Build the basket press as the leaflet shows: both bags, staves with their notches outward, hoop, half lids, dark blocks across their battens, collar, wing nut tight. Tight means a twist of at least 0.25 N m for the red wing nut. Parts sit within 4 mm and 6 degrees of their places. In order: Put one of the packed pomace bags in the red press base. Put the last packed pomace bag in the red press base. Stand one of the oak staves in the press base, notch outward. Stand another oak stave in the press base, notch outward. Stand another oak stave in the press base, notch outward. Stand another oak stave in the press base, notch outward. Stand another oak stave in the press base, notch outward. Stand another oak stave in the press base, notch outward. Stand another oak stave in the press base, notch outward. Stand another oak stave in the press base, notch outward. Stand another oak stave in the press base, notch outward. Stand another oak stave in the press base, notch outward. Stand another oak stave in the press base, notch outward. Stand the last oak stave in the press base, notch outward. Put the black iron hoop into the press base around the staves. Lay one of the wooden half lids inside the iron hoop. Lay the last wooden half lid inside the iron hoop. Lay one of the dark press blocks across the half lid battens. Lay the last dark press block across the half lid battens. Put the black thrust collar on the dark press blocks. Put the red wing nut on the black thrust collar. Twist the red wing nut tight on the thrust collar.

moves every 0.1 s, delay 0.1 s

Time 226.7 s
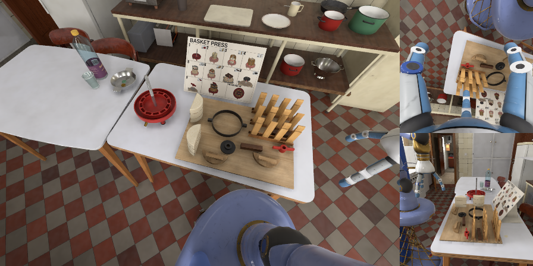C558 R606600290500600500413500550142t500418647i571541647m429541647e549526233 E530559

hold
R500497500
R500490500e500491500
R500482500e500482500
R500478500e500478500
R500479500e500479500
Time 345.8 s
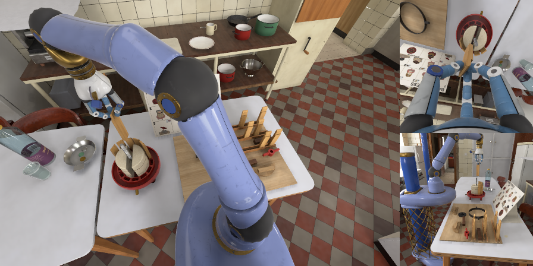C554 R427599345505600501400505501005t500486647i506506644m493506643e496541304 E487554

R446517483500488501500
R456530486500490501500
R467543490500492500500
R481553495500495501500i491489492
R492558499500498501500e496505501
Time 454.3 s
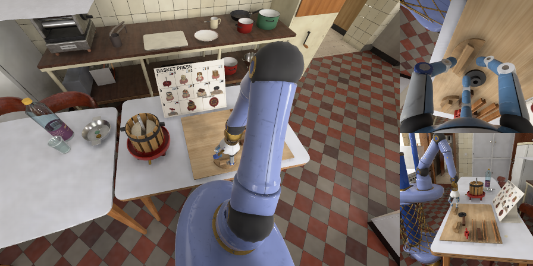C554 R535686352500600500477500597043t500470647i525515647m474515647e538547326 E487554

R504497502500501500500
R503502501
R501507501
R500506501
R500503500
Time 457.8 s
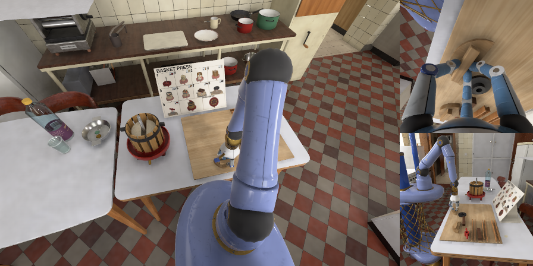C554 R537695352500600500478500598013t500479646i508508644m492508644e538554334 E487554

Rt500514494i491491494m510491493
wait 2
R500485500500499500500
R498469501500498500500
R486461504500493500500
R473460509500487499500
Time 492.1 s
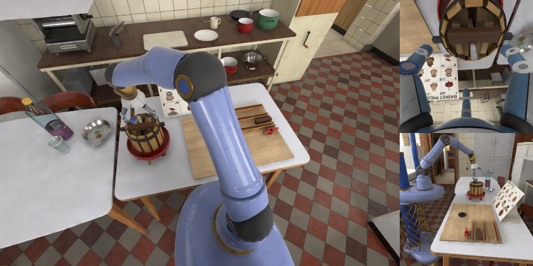C554 R438634383494595532409482537135t500425647i565538647m435538647e501547319 E487554

R557499515498518506500
R559509516498519507500
R559515516498519506500
R558519516499518506500
R558521516499519506500
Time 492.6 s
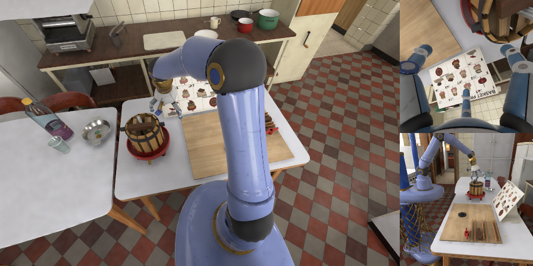C554 R469637391494595532430473567135t500424647i565538647m434538647e516540315 E487554

R557521515498519506500
R557521515498518506500
R557521515499518506500
R558520515499518506500e526507513
R558520515499518506500
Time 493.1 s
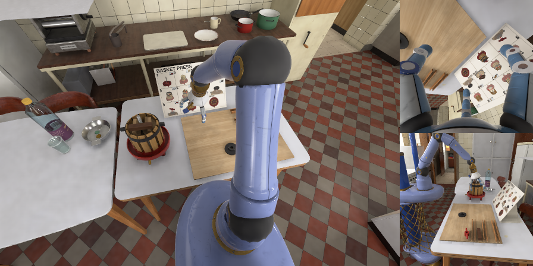C554 R501649400493595532462468587135t500424647i565538647m434538647e527541319 E487554

R557521515499518507500
R557521515498519507500
R558521516498519506500
R558521516499518506500
R557521515499518506500
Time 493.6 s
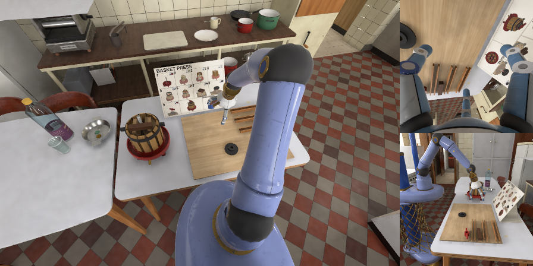C554 R533661409492595531499469595135t500424647i565538647m434538647e543548327 E487554

R557521515499519506500
R557521515499518506500
R557521515499518506500
R558521515499519506500
R557521515499519506500
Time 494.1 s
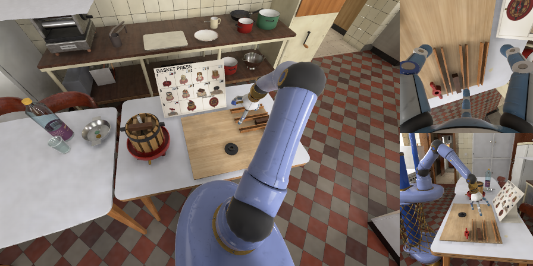C554 R565673417491595530536475590135t500424647i565538647m434538647e560562334 E487554

R557521515499518506500
R556520515499518506500
R550518513499516505500
R539515511500513503500
R526512508500509502500
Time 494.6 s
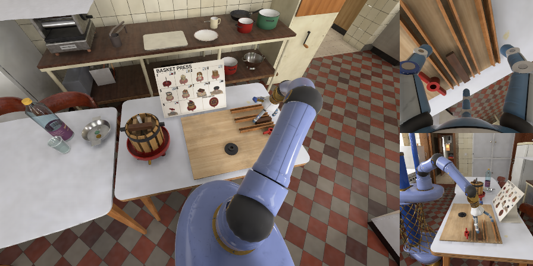C554 R595683425490595530566483574135t500424647i565538647m434538647e573583340 E487554

R510510505
R500507503
R498504502
R499502501
R500501501
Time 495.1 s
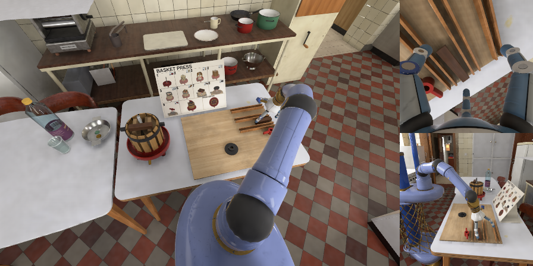C554 R599688427491595531570484570135t500424647i565538647m434538647e575592342 E487554

hold
hold
R500508501
R501517503501499500500
R500519505
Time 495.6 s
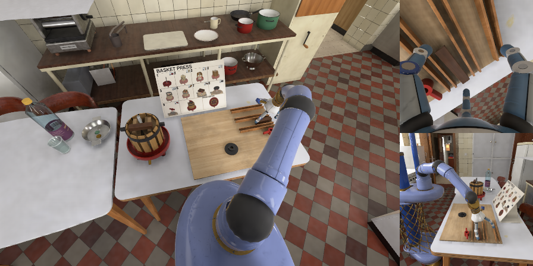C554 R599691428491595531569484570135t500424647i565538647m434538647e575593342 E487554

R499516505
R499509503
hold
R500500499
Rt500504500i498499500m503499500
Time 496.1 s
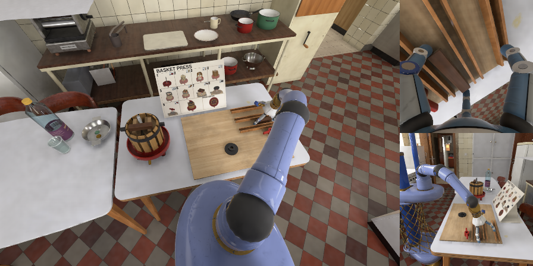C554 R599696429490594531569484571135t500424647i565538647m434538647e575600344 E487554

R500500500t500509500i493496500m507496500
Rt500512500i490494500m510494500
Rt500509500i490494500m510494500
Rt500499500i490494500m499500500
Rt500493500i490494500
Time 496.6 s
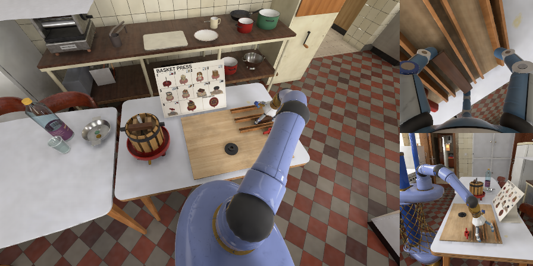C554 R599696429490594532569484570116t500433646i555531647m442535646e575600344 E487554

Rt500499501i499499500m504496501
Rt500508501i493496500m514491501
Rt500517501i487492499m522487500
Rt500518501i484491499m521486500
Rt500519500i486492498m520482499
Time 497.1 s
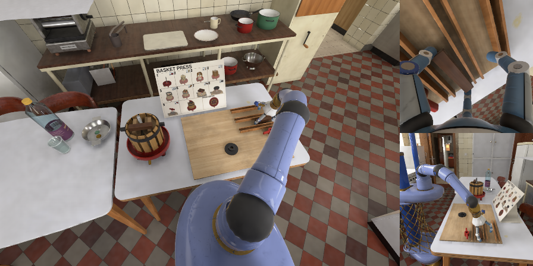C554 R599696429490594532569484570103t500433647i541523647m448536646e575600344 E487554

Rm517479499
Ri496498499m516477499
Ri499500500m515476499
hold
R500497500m515475499
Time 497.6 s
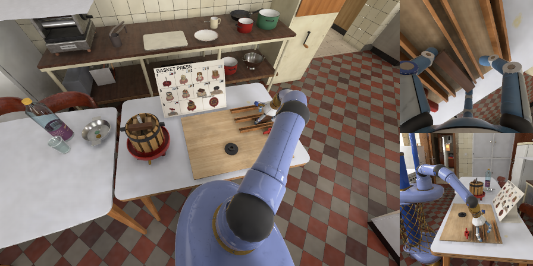C554 R599696429490594532569484570094t500434646i531518645m449538646e575600344 E487554

R500486500
R498472500
R490462498
R479459496m515474499
R464465494
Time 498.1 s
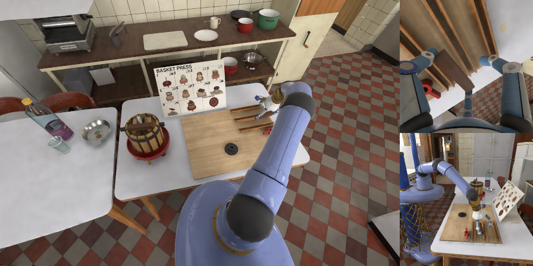C554 R596683429491594532569483570094t500434646i531518645m448537646e574591342 E487554

R451474491499501500500
R445480489e475462493
R444484489499501500500
R443485489
R442485489500501501500t501517501m515475499
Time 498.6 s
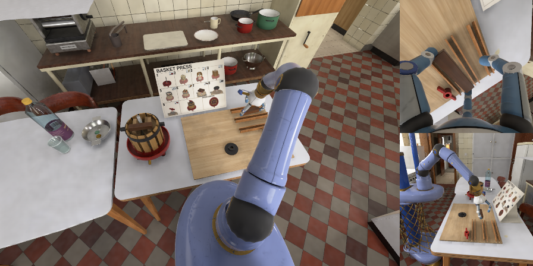C554 R568671423492594532570483569095t500434646i531518645m447536646e561568338 E487554

R443485489
R443485489499501500500
R442486489499501500500
R443486489
R444485489499501500500
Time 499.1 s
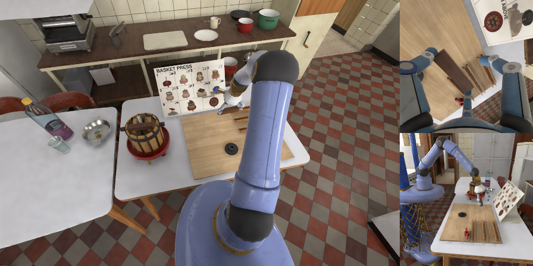C554 R536663417492594533572483567095t500434646i531518645m446536646e542554334 E487554

R444485489
R443486489500501500500
R443486489
R443485489499501501500
R444486489499501501500
